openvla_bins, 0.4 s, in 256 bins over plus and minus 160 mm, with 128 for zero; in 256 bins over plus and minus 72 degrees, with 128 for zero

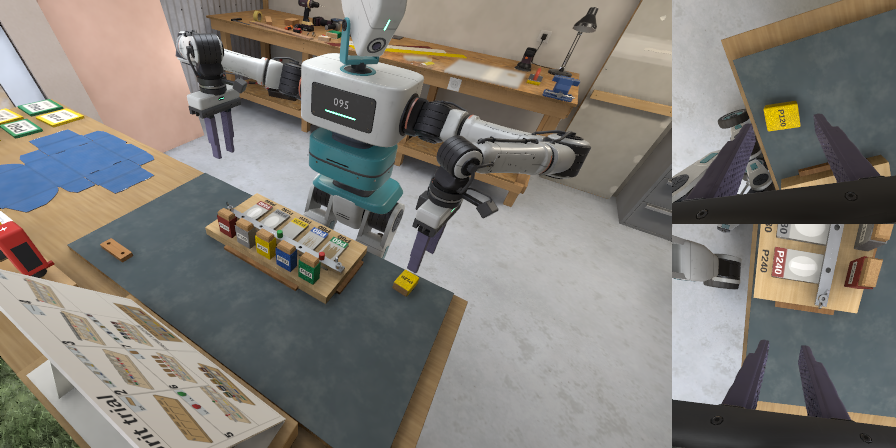R -318 -208 905, -8 76 65, -53 52 -67, 37. L 200 75 741, -8 75 65, -64 46 -62, 72. Base. Camera 1512, 8 -75 -65

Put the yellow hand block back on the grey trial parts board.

128 128 128 128 128 128 73 125 124 115 127 128 128 143 128 128 128
